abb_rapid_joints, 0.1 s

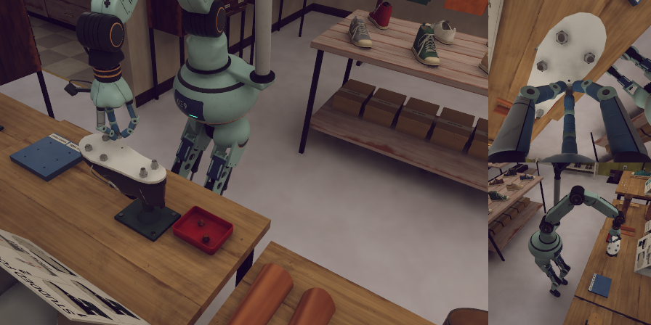R joints -22 28 89 -3 57 -168, 494 199 1004, 0 0 -100, -98 -20 0, 13, tips 0 -15 146, 12 6 146, -14 7 145. Torso joints 282. Base. Camera 946 927 1561, -64 -47 -61, -63 77 6
MoveAbsJ [-21.7,27.9,88.5,-2.9,56.8,-168.3], vmax, fine, tool0;
g_MoveTo 13.4;
Set_thumb [0.0,-14.5,145.9];
Set_index [12.4,6.5,146.3];
Set_middle [-13.9,7.2,144.9];
Set_torso [282.4];
Set_base [0.0,0.0,0.0];

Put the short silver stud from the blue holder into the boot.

MoveAbsJ [-21.6,28.3,88.3,-2.4,56.8,-169.2], vmax, fine, tool0;
g_MoveTo 0.4;
Set_thumb [0.0,-11.5,144.9];
Set_index [9.9,3.4,144.7];
Set_middle [-12.5,6.0,144.0];
Set_base [0.1,0.0,0.0];
